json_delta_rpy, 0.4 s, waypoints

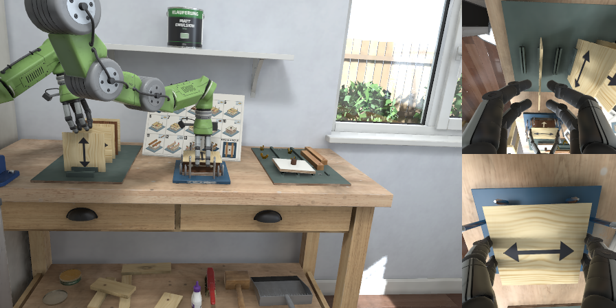R 618 -316 943, 1 0 -100, 92 39 1, 126, tips 18 -77 144, 18 77 145, -18 77 145, -18 -77 144. L 419 47 1051, 10 -24 -97, 92 40 0, 24, tips 18 20 147, 18 -20 146, -18 -20 147, -18 20 146. Base. Camera -593 -786 1323, 92 27 -27, 30 -95 6

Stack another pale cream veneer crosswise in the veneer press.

{"right": {"position": {"x": -0.8, "y": 0.4, "z": -9.9}, "grip": 0.97, "thumb": {"thumb_x": 0.0, "thumb_y": 7.6, "thumb_z": 2.8}, "index": {"index_x": 0.0, "index_y": -10.6, "index_z": 4.0}, "middle": {"middle_x": 0.0, "middle_y": -12.4, "middle_z": 4.2}, "ring": {"ring_x": 0.0, "ring_y": 12.1, "ring_z": 4.6}}, "left": {"position": {"x": 1.6, "y": 0.4, "z": -34.0}, "grip": 0.09, "thumb": {"thumb_x": 0.0, "thumb_y": -7.5, "thumb_z": 0.0}, "index": {"index_x": 0.0, "index_y": 7.0, "index_z": 0.1}, "middle": {"middle_x": 0.0, "middle_y": 7.1, "middle_z": 0.0}, "ring": {"ring_x": 0.0, "ring_y": -5.4, "ring_z": 0.0}}, "base": {"forward": -0.4, "left": -0.8, "turn_left": 0.0}}
